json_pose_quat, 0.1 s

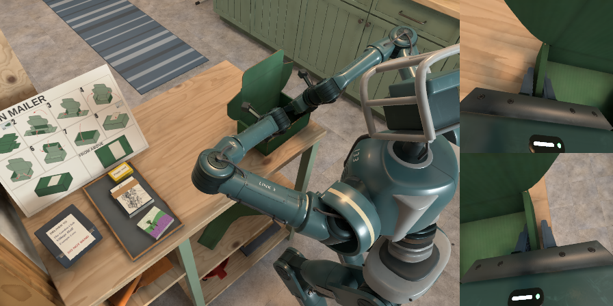R 476 -117 878, 63 -2 -77, 3 -100 5, 21. L 481 98 875, 60 0 -80, -1 -100 0, 13. Base. Camera -89 662 1761, 48 -41 -77, -67 -75 -2
{"right": {"position": [0.476, -0.117, 0.878], "rotation": [0.018, 0.942, 0.022, 0.335], "gripper": 0.021}, "left": {"position": [0.481, 0.098, 0.875], "rotation": [0.001, 0.949, -0.002, 0.314], "gripper": 0.013}, "base": [0.000, 0.000, 0.000]}

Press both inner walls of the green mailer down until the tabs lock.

{"right": {"position": [0.478, -0.117, 0.881], "rotation": [0.029, 0.936, 0.019, 0.351], "gripper": 0.020}, "left": {"position": [0.482, 0.099, 0.868], "rotation": [-0.002, 0.948, -0.002, 0.319]}}
